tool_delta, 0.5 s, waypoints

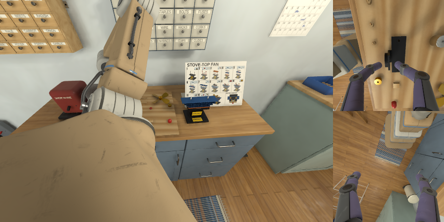R 329 265 -132, 0 100 0, -42 0 91, 126, tips 0 -74 146, 0 74 147. L -218 448 431, 0 100 0, -7 0 100, 29, tips 0 23 146, 0 -23 146. Base. Head 65 42. Camera 520, 0 67 74, 100 0 0

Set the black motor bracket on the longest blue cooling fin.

R500500500500500500500i500500500 L501499519500501501494t500499500i500502501 B500500500
